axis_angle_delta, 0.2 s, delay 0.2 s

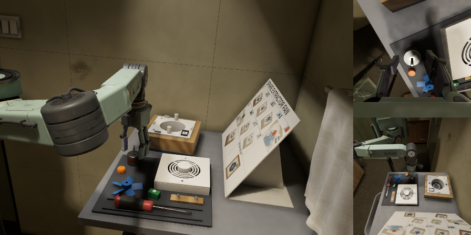R 581 62 62, 0 0 -100, 75 -67 0, 62. Base. Camera 496 -749 522, 24 89 -39, 97 -23 7

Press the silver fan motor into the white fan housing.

position: 0.0 0.0 -1.7; rotation: 0.39 -0.91 -0.16 0.2
base: 0.0 0.0 0.0
